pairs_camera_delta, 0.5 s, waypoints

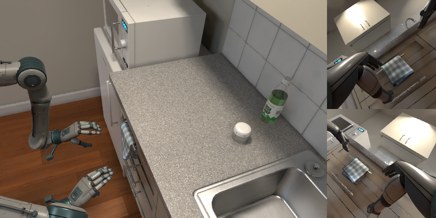R -231 270 1019, 58 2 81, 40 -88 -26, 93, tips 15 -10 122, 22 103 119, 4 105 123, -12 106 119, -28 102 98. L -302 127 1182, 82 29 50, -55 66 52, 79, tips 15 0 122, 21 -95 122, 4 -95 123, -12 -95 119, -28 -94 102. Camera 944, 7 -71 -70

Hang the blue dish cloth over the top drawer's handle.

done
